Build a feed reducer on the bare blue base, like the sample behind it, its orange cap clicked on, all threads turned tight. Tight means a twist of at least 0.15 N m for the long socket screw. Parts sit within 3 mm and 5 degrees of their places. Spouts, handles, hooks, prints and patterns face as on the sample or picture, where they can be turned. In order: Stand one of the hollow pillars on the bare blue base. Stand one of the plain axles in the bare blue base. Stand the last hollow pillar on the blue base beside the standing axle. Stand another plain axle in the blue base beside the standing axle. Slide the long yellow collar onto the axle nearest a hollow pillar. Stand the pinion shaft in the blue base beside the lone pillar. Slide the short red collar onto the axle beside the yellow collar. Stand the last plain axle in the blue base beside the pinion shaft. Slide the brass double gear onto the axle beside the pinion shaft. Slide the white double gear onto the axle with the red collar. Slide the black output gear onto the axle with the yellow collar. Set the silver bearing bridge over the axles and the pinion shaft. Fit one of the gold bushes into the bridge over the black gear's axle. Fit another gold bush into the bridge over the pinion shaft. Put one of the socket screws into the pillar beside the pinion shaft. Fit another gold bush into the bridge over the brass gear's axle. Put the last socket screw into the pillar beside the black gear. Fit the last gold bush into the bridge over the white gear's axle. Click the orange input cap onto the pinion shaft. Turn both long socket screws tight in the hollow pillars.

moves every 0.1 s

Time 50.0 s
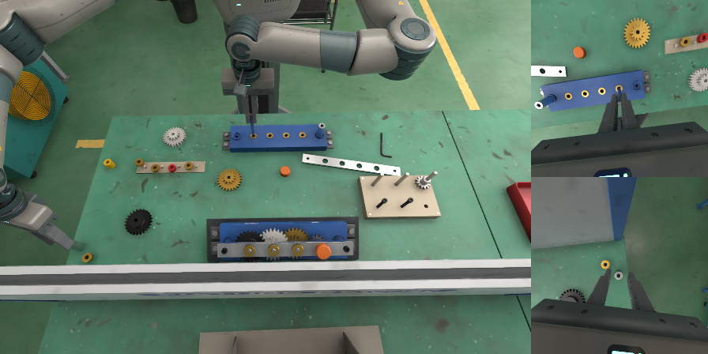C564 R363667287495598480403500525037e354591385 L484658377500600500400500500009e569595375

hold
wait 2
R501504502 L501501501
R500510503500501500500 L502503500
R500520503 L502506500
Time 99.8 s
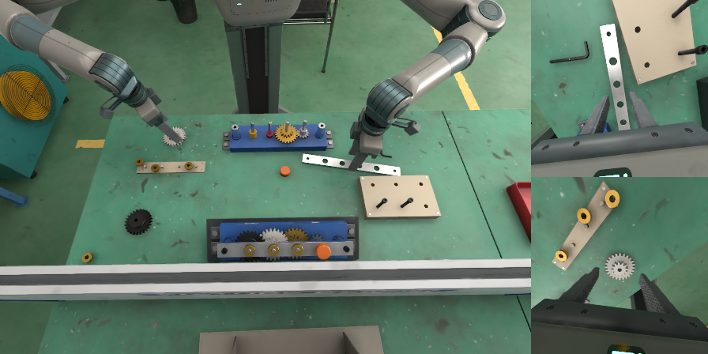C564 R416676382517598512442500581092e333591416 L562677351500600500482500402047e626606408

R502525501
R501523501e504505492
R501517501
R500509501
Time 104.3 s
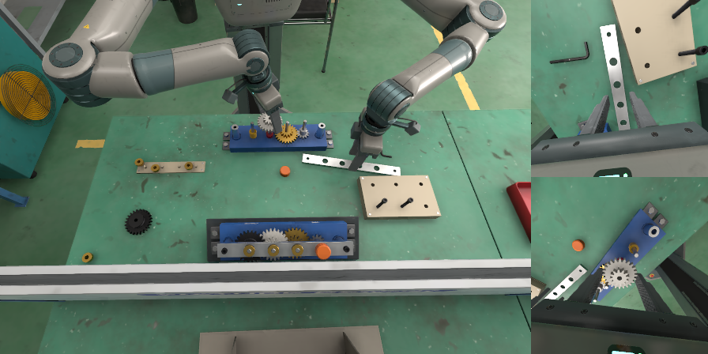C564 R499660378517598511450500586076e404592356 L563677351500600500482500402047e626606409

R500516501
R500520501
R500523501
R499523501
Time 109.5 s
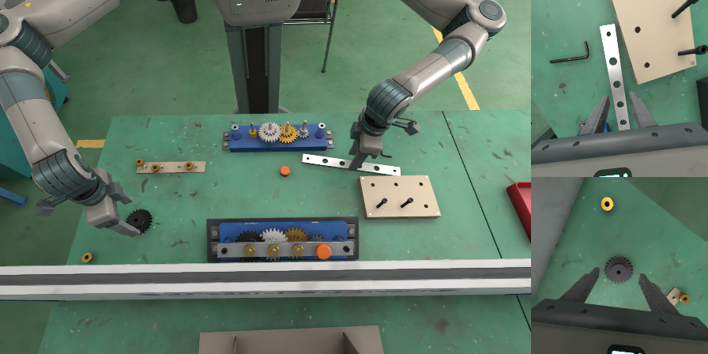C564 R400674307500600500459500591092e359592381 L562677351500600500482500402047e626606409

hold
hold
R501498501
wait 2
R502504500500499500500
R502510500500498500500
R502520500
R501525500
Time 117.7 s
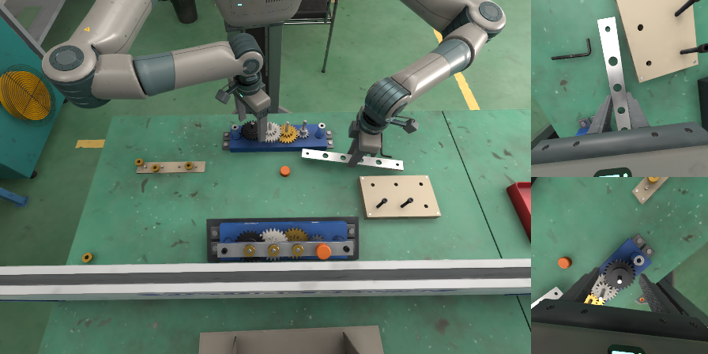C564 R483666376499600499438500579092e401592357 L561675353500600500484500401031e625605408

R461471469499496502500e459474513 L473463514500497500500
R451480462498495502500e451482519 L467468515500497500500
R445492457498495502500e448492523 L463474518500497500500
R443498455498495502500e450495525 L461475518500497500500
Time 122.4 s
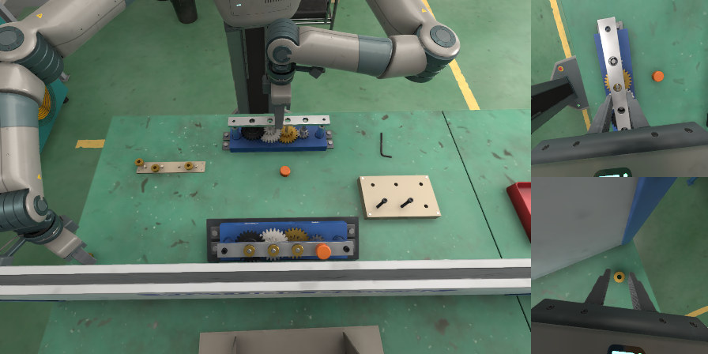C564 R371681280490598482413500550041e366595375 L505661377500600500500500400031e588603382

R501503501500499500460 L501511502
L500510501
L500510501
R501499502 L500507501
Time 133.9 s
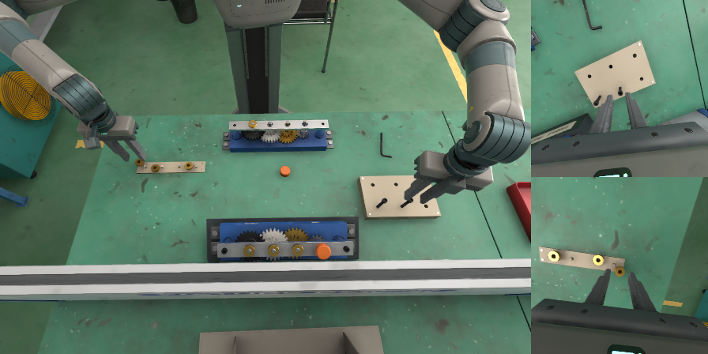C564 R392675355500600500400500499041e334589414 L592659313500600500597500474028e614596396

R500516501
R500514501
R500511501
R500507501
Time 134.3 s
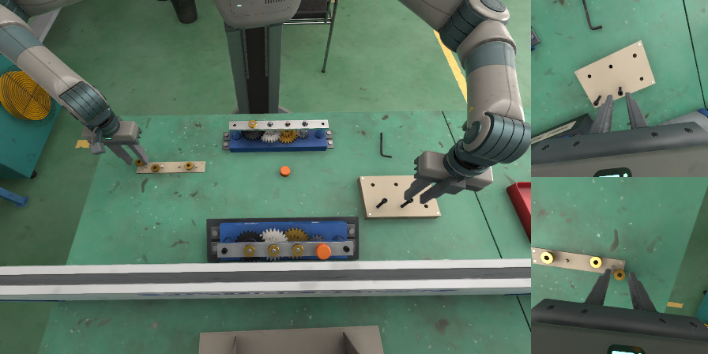C564 R392680355500600500400500499041e334590413 L592659313500600500597500474028e614596396

R501504501
hold
hold
hold
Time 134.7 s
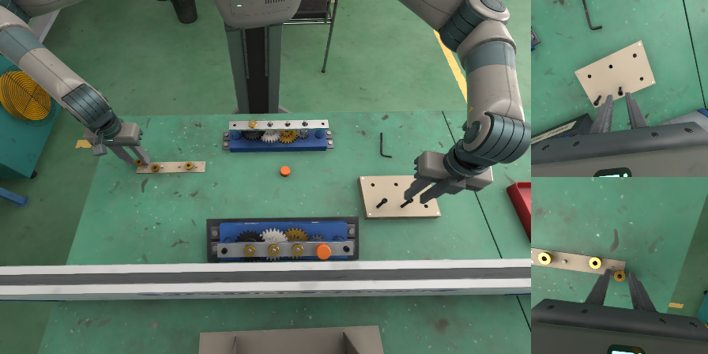C564 R392681355500600500400500499041e334590413 L592659313500600500597500474028e614596396

R500499501500500500460
hold
hold
hold
R501493501
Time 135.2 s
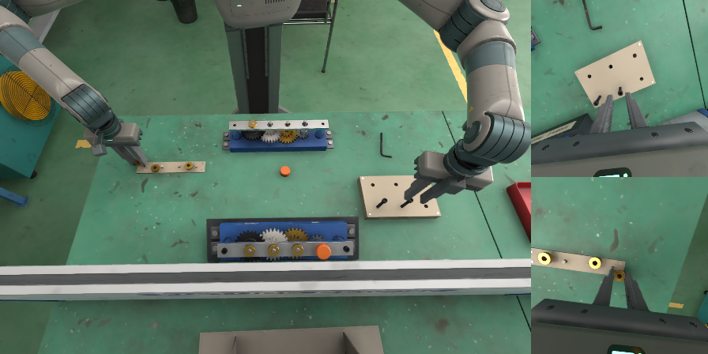C564 R392681355500600500400500499024e334590413 L592659313500600500597500474028e614596396

R502483502
R511471503
R523462505
R539460507
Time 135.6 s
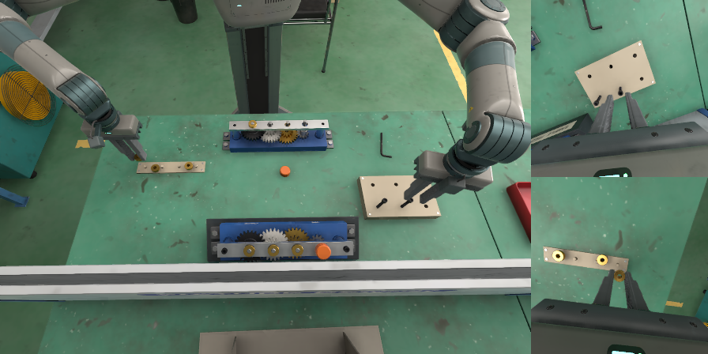C564 R396672355500600500400500499024e334589413 L592659314500600500597500474028e614596396

R553463509
R564471511e524493456
R569478512e530494450
R571484512e534493447
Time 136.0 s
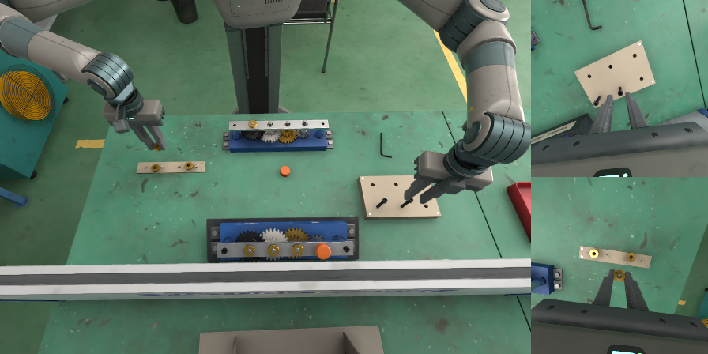C564 R416663359499600500400499499024e341587401 L592659313500600500597500474028e614596396

R571487513
R571488513
R572489513
R572490513
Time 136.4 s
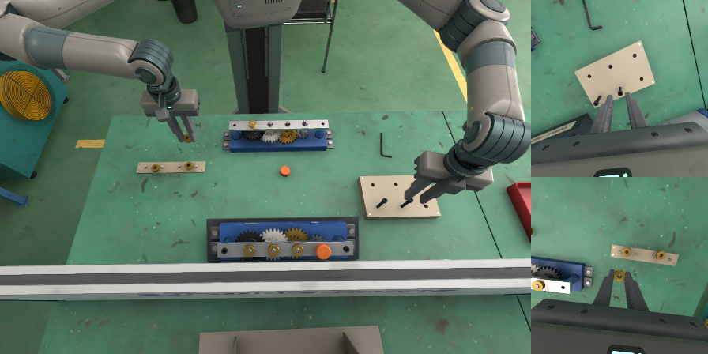C564 R439659363499600500400499499024e355586383 L592659313500600500597500474028e614596396

R572490512e560495449 Le497500498
R572489512e564495451
R572489512e567493456 Le497499498
R572489513e568493460
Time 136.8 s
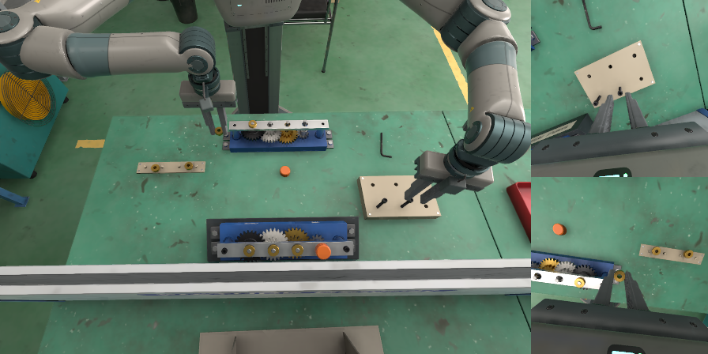C564 R460657366499600500400499499024e376584367 L592659313500600500597500474028e615595396

R571490513500500499500
R571489513
R571488512
R571489512
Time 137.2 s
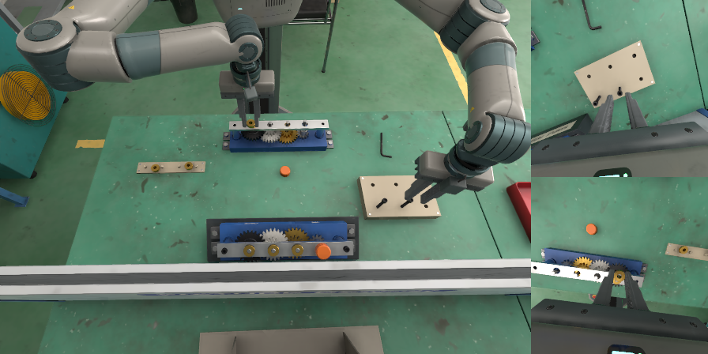C564 R484653370499600500400499499024e401581357 L592659313500600500597500474028e615597396

R571490512
R571491513
R571493513
R567497512e570497497
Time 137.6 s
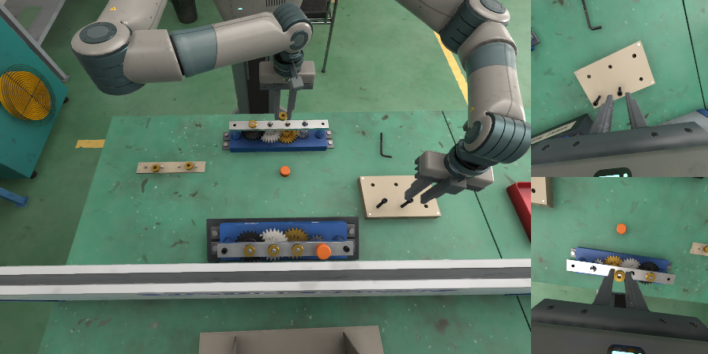C564 R510651375499600500400499499024e426580353 L592659313500600500597500474028e615597396

R559501511
R545507508
R527512505
R513512502
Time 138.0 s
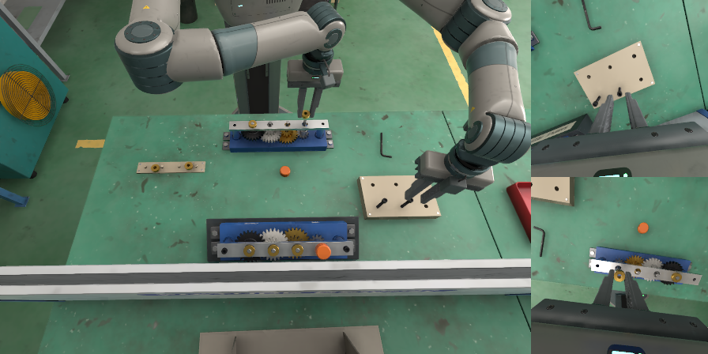C564 R525653378499600500400499499024e444581353 L592659314500600500597500474028e615596396

R504508501
hold
hold
hold
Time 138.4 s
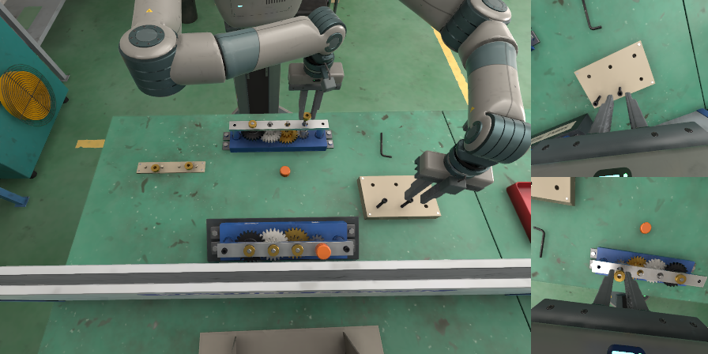C564 R526655378500600500400500499024e445582353 L592659314500600500597500474028e615596396

hold
hold
R497499501
R496499501
hold
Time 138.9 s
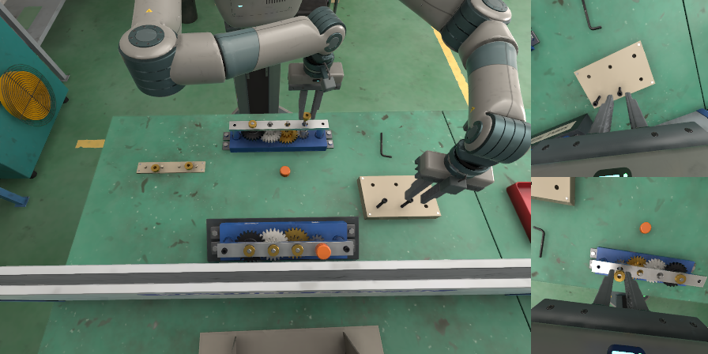C564 R525655378500600500400500499024e444582353 L592659314500600500597500474028e615596396

hold
hold
L500504502
R500500500 L501508503
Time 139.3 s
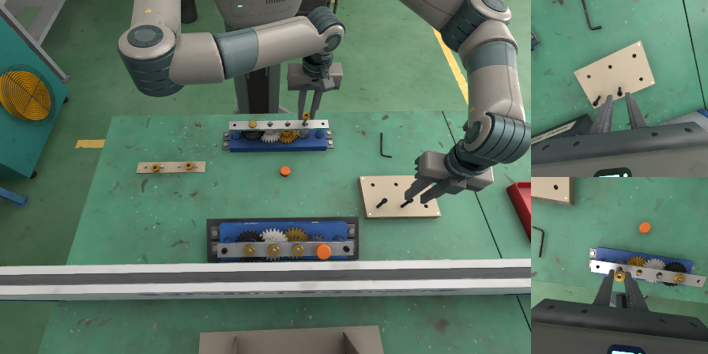C564 R525655378500600500400500499024e444582353 L592660314500600500597500474028e615596396

L501510504
R500501499 L500507503
L499504502
R499501500 L498503501
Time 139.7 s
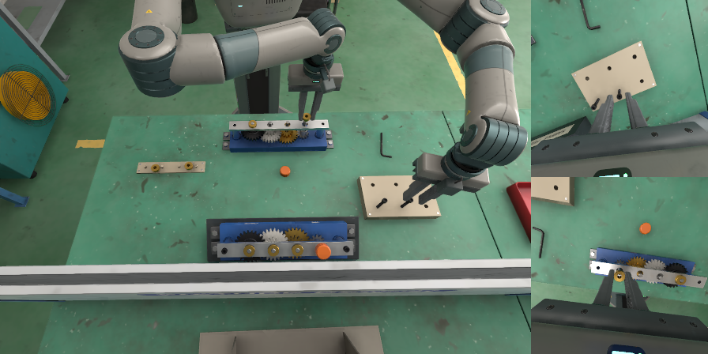C564 R525655377500600500400500499024e444583353 L593663314500600500597500474028e615597397

R499503501 L498502501
R499505501 L499502501
R499508501 L499502501
R499510501 L499503501
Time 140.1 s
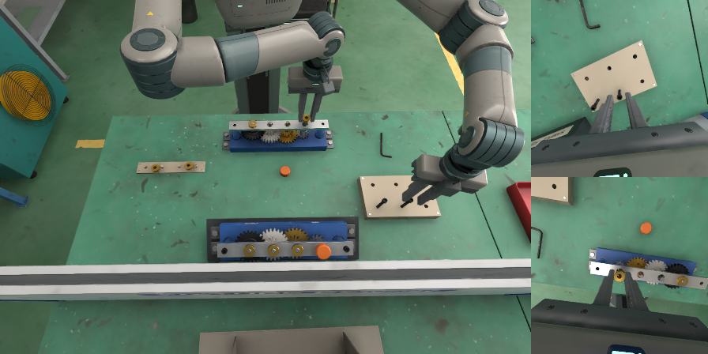C564 R525657377500600500400500499024e444584353 L593664314500600500597500474028e615598397

R499512501 L499505501
R498512501 L499506501
R498512501 L499505501
R498512501 L499503501499500500472
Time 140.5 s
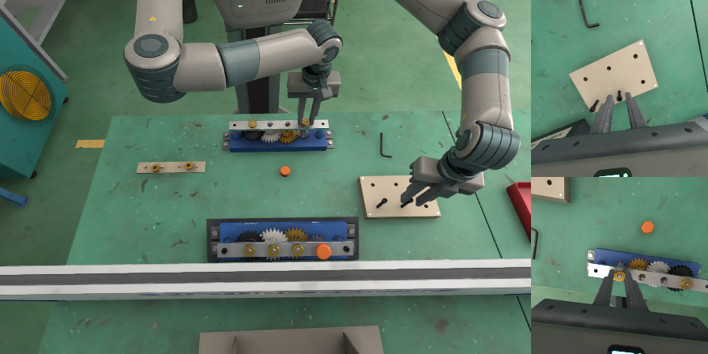C564 R525661377500600500400500499024e444586353 L593666314500600500597500474028e615599397

R499512501
R499514501
R499512501
hold
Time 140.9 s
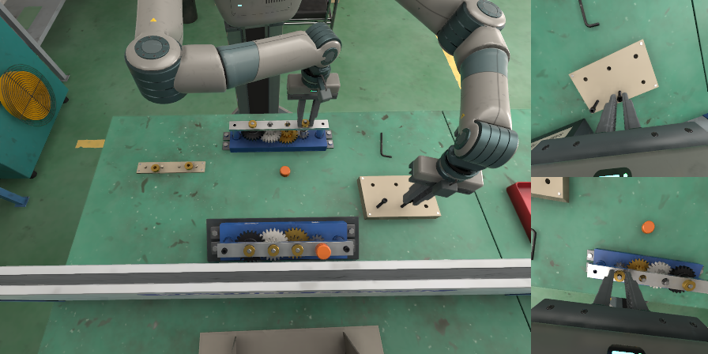C564 R525663377500600500400500499024e444588353 L592666314500600499597500474012e615599397

hold
hold
hold
R499506501 L499492500
R499502501500500500500 L499483500
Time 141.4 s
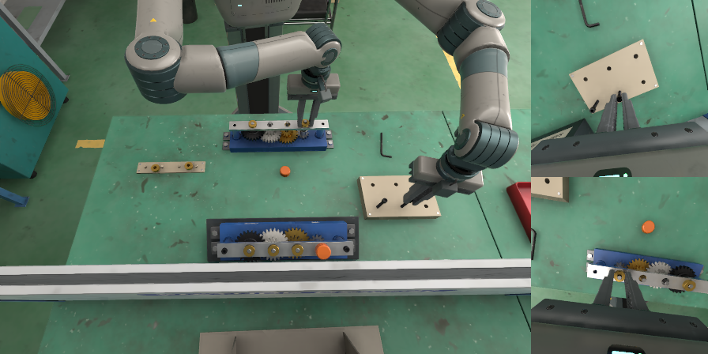C564 R525663377500600500400500499024e444588353 L592666314500600499597500474012e615599397

R499501501 L499470501500499500500
R499500501500500500517 L499460502500498500500
L496453506500497500500
R499499501 L492450510501497500500
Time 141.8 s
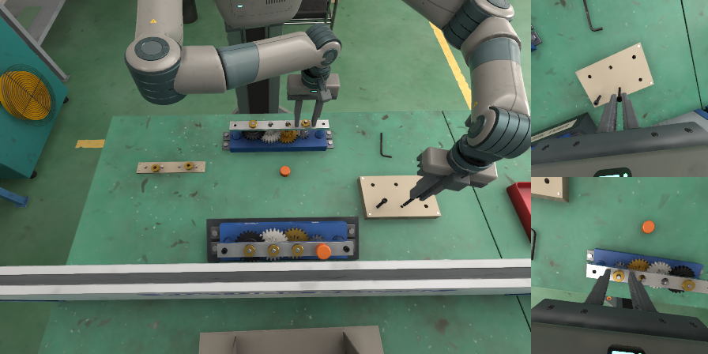C564 R525663377500600500400500499041e444588353 L592655314500600499597500476012e616594397

R498490501 L487452517501496500500
R495479500 L482456523501496500500
R482469496 L476463530500496500500
R466466493 L472470534500496500500
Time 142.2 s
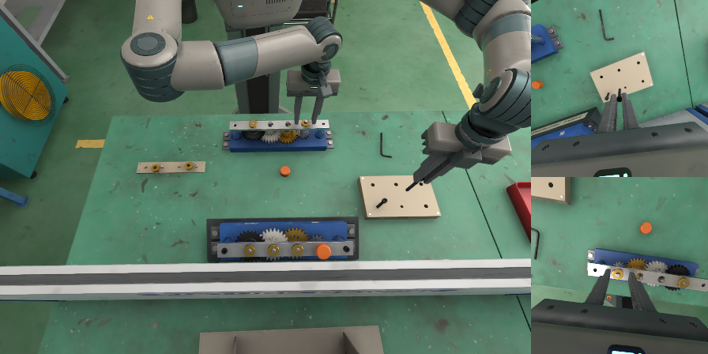C564 R524658377500600500400500499041e443584353 L587641320500600499598500480012e619588399

R449475488 L469478538500496500500e511489509
R439485485 L467484540501496500500
R432497483 L466490541501496500500
R431504483 L466494542501496501500
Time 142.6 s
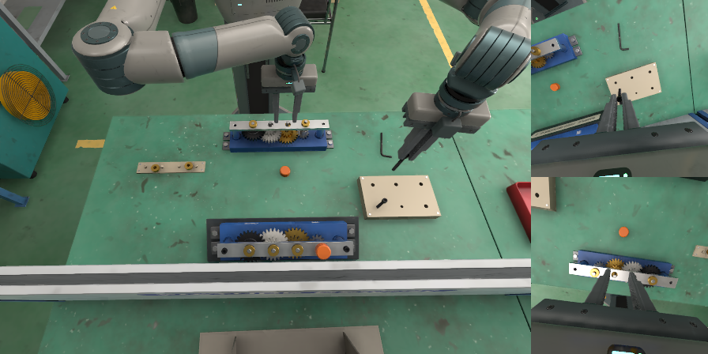C564 R506652372500600500400500499041e423580353 L577634333500600499599499485012e623584403

R430509483e452506506 L466497542501496501500e505498505
R431511483 L466498542501496501500
R431511483 L466498542501496500500
R430511482 L465498542501496500500
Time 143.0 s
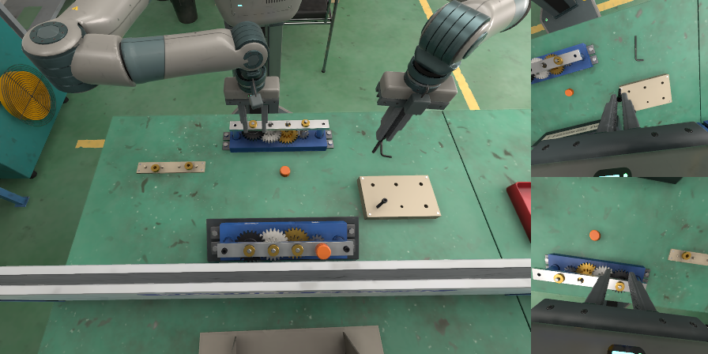C564 R484655365500600500400500499041e399583357 L566634346500600499599500490012e625584405

R430511483 L465498542501496500500e498486499
R430512483e435506532 L466498542501496500500e497484498
R431512483 L467498542501496501500e496487497
R432513483 L467498543501496501500e493494494
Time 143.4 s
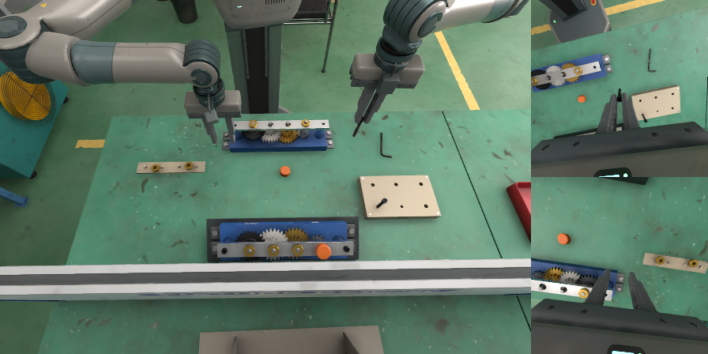C564 R461659359501600500400501499041e377585367 L555633359501600499600499494012e625580405

R433516483 L466500543501496501500e492498492
R436521484 L467501541500496500500e490499490
R444525486 L470502537500497500500e488499489
R456528489 L475504532501497500500e489499490
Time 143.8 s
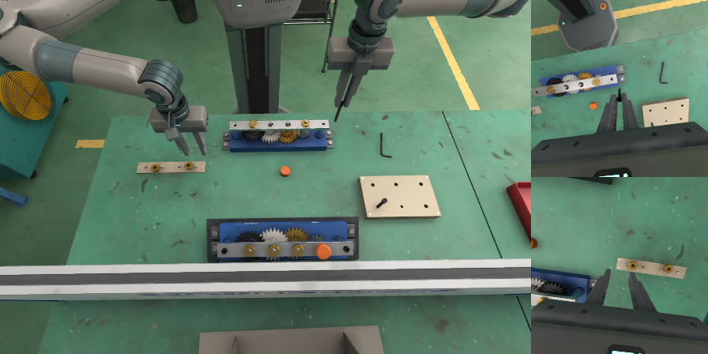C564 R440666353500600500400500499041e360587379 L544634372500600499600499499012e622579402

R472525493 L483506523e493501493
R485522497 L491508514e495506495
R495513499 L496507507e497506497
hold
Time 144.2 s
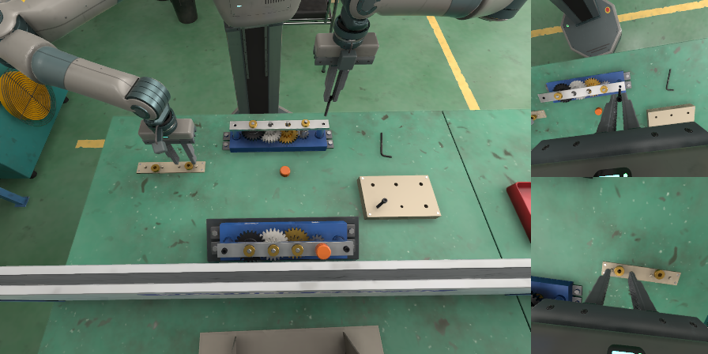C564 R433673351500600500400500499041e356591383 L539636378500600500600500500012e620579400

hold
hold
R500499501
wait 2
R501499501 L501499501
R502499501 L502500502
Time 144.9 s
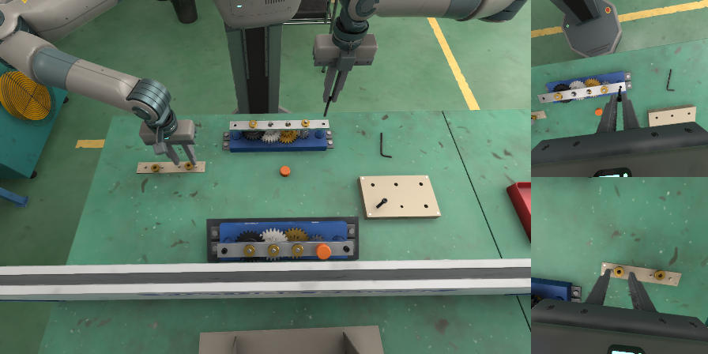C564 R432674351500600500400500499041e355591383 L539636378500600500600500500012e620579400

L503500502
R502499502
hold
hold
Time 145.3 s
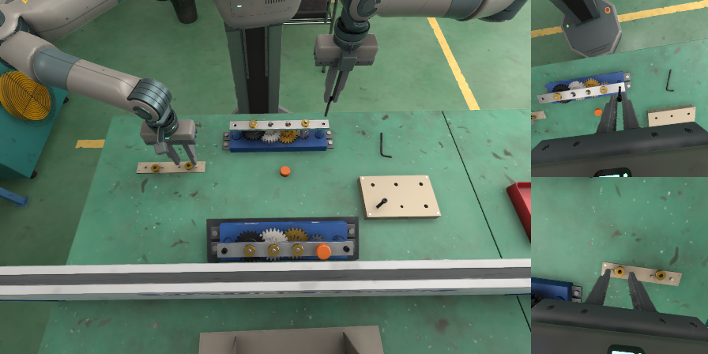C564 R433674351500600500400500499041e356591383 L539637378500600500600500500012e620580400

L500499501
hold
R500502501 L500503500
R500507500 L500510500
R500510500 L500516499
R500509500 L500520500
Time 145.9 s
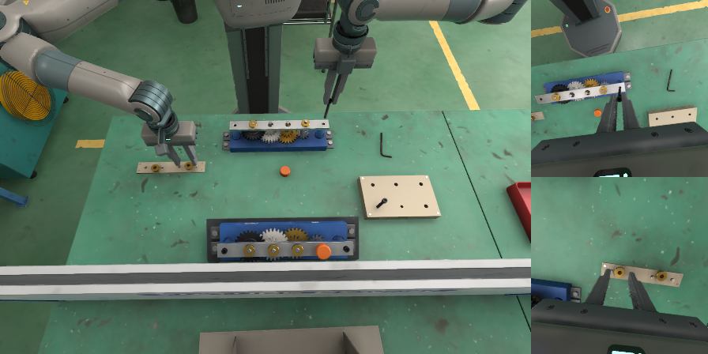C564 R433676351500600500400500499041e356592383 L539639377500600500600500500012e620581400

R500506501 L500519500
L500515501
R501502502 L501512501
R501502501 L501511502
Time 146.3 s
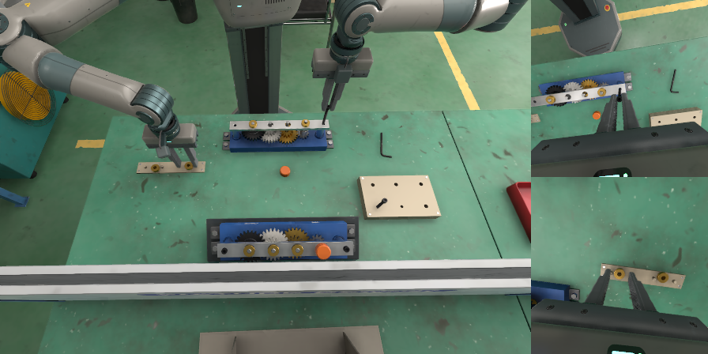C564 R433678351500600500400500499041e356593383 L539644377500600500600500500012e620585400

R501503501 L501514502
R500503501 L500518501
R500504501 L500521501
R500506501 L501523501499499500500
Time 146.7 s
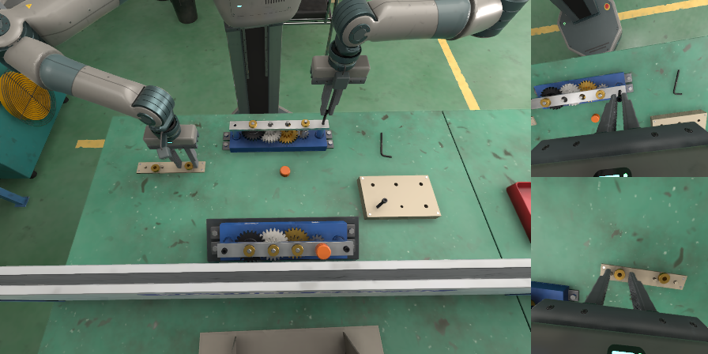C564 R433679351500600500400500499041e356594383 L539650377500600500600500500012e620589400

R500506501 L501524501
R501505501 L501524501
R501502501500500500460 L501521501
L501517501
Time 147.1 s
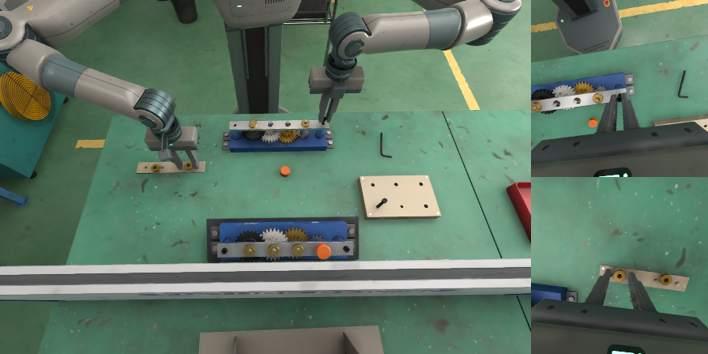C564 R433681351500600500400500499030e356595383 L539658377500600500600500501012e621594401

L501511501
hold
hold
L501500500
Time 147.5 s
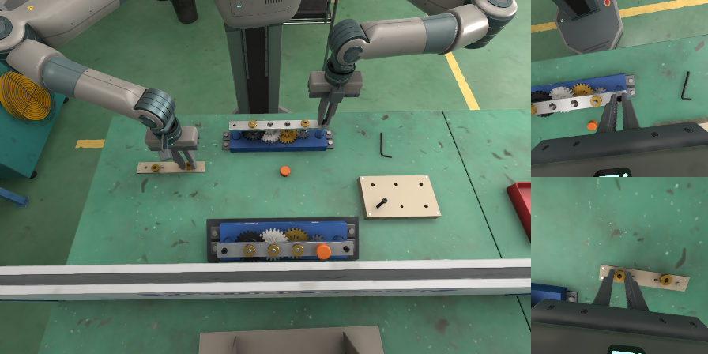C564 R433681351500600500400500499025e356595383 L539661378500600500600500501012e621596401

hold
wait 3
R501490501 L501500500500500500516
R504479502 L501498500
R514465505 L501490500
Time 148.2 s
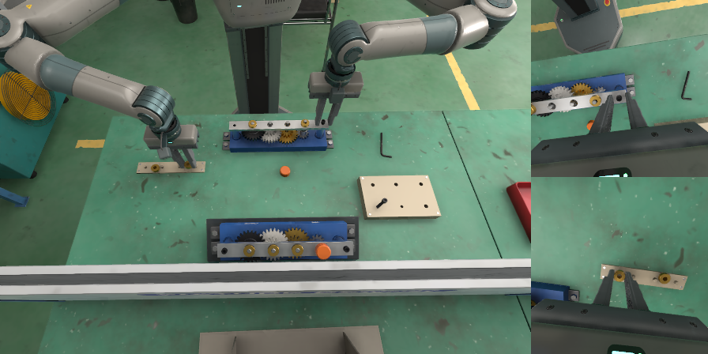C564 R433678351500600500400500499025e356594383 L539661377500600500600500501028e621596401

R527458510 L502479499
R542458515 L508469488e502479500
R552464518 L515466475e504476502
R560471520 L523472459
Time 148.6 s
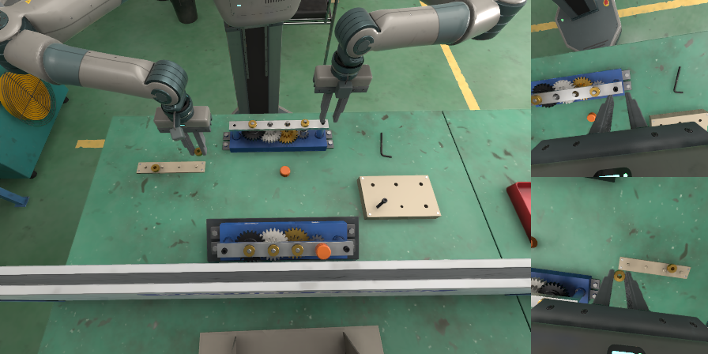C564 R446665355500600500400500499025e363589377 L542652372500600500600500501028e622591401

R564477520500500500500 L529482449
R566481522 L532494444
R566483522e560492464 L533500441
R566484522e564492467 L532504441
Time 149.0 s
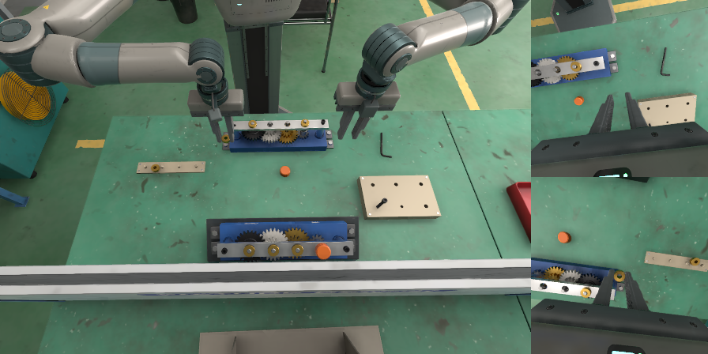C564 R468659362500600500400500499025e381586365 L553650354499600501600501501028e623588402

R565485523e566491471 L532506441
R566485522e568492474 L532507441e489501490
R565486523e570492478 L532509440
R566487522e572492482 L532509440e481501484
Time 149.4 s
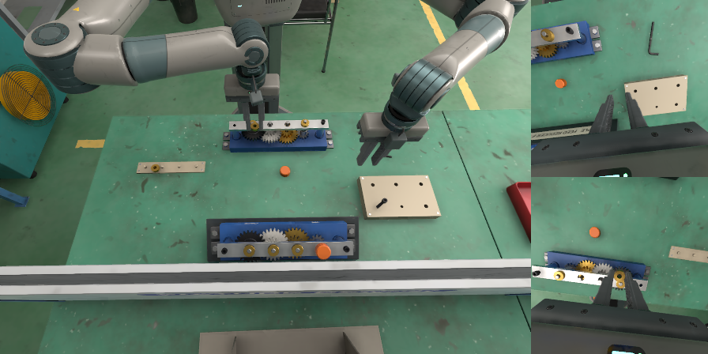C564 R489654370499600500400499499025e403582356 L564652334499600501600501501028e620589400

R565490522 L531510442
R559496520 L528512448
R550500517 L524511455
R534506513 L516511467
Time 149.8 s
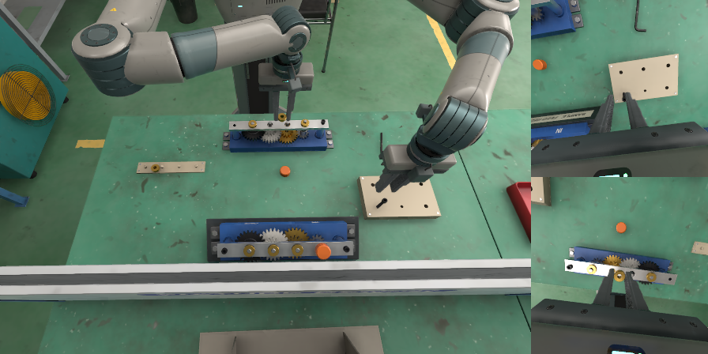C564 R508653376499600500400499499025e426581353 L573656317499600501600501501028e613590394

R519511508 L510512480
R507510504 L503508490
hold
hold
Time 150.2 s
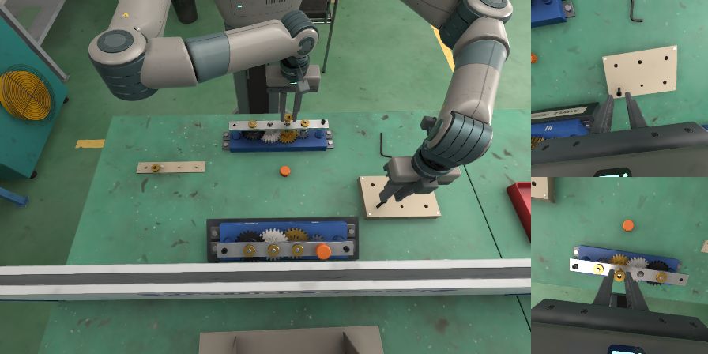C564 R512656377500600500400500499025e431583352 L575659313499600500600501501028e610591392

hold
hold
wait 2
L497499501
R498498501
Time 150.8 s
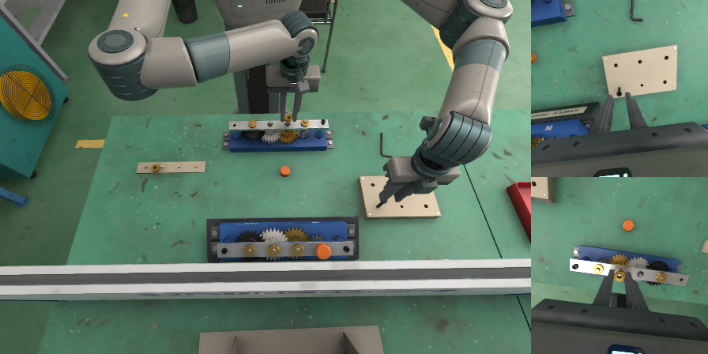C564 R512656377500600500400500499025e431584352 L575659313500600500600500501028e610591392

hold
hold
R499499501
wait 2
R499501501 L499504503499501500500
R499503501 L500509504
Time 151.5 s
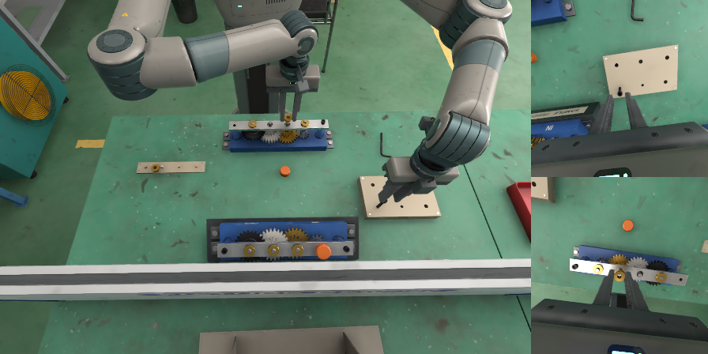C564 R511656377500600500400500499025e431583352 L575659313500600500600500501028e610591392

R499505501 L500514504
R499507501 L500514502
R499509501 L500513501
R499511501 L499511501
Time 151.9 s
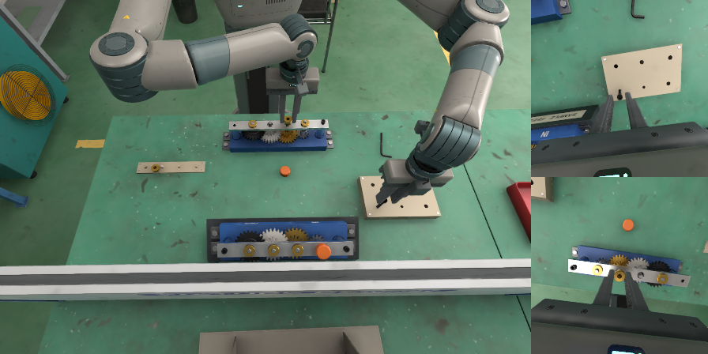C564 R512658377500600500400500499025e431585352 L575664314500600499600500500028e610594393

R499513501 L499507501
R499514501 L499504501500500500472
R499514501
R499514501
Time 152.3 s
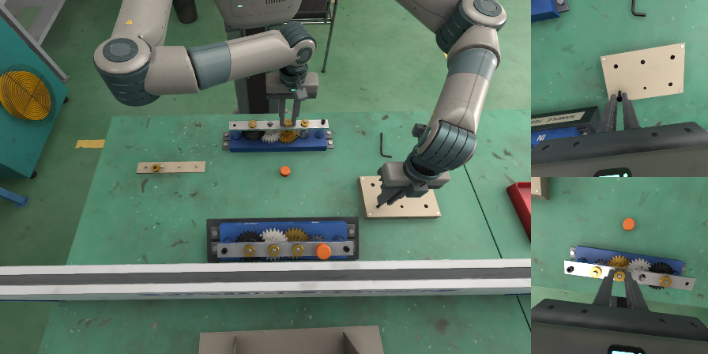C564 R512662377500600500400500499025e431588352 L575666314499600499600501500013e610595393

R499513501
hold
hold
hold
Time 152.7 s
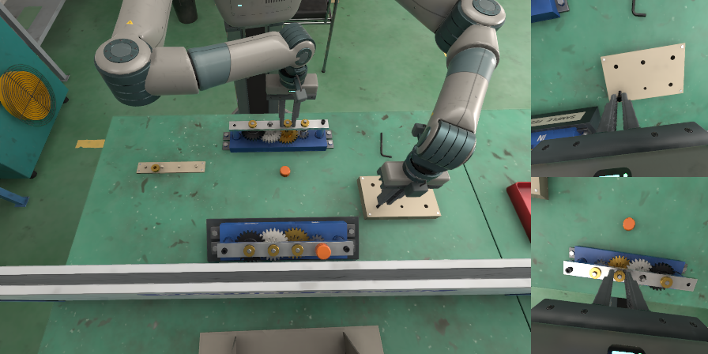C564 R512663377500600499400500500025e431588352 L575666314499600499600501500011e610595392

hold
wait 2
R499506501 L500490500
R499503501 L499479501
R499501501 L498462501
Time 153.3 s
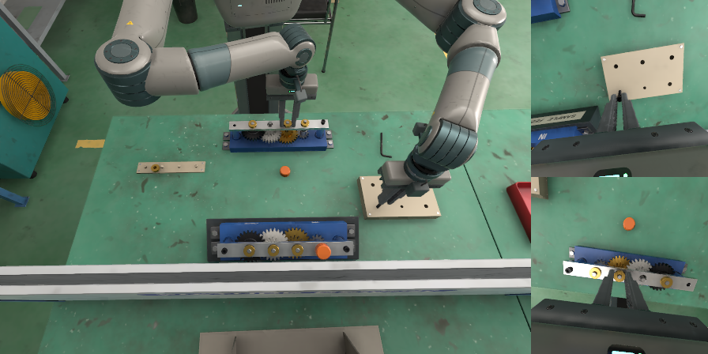C564 R512663377500600500400500499025e431588352 L575665314499600499600501500011e610594392

R499501501500500500516 L496450503
L489443508
R499499501 L481441514
R498491501 L469449521
